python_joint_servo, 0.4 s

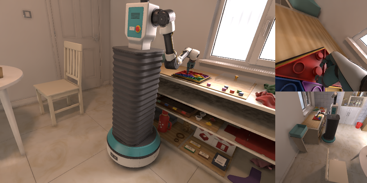R joints 13 9 98 25 -75 -24, 505 -233 855, 1 1 -100, 90 43 2, 20, tips 15 23 125, 15 70 126, 6 45 65, -10 42 58, -22 41 52. Torso joints 409. Base. Camera -940 -750 1215, 72 57 -40, 65 -76 7
arm.servo_j([0.228, 0.159, 1.702, 0.431, -1.311, -0.411])
arm.gripper.move(0.020)
arm.move_thumb(0.015, 0.023, 0.125)
arm.move_index(0.015, 0.070, 0.126)
arm.move_middle(0.006, 0.045, 0.065)
arm.move_ring(-0.010, 0.042, 0.058)
arm.move_little(-0.022, 0.041, 0.052)
torso.move(0.409)
base.move(0.000, 0.000, 0.000)

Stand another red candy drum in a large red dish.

arm.servo_j([0.176, 0.323, 1.794, 0.553, -1.318, -0.314])
arm.gripper.move(0.026)
arm.move_thumb(0.015, 0.018, 0.125)
arm.move_index(0.015, 0.075, 0.126)
arm.move_middle(0.006, 0.044, 0.073)
arm.move_ring(-0.010, 0.041, 0.064)
arm.move_little(-0.021, 0.040, 0.057)
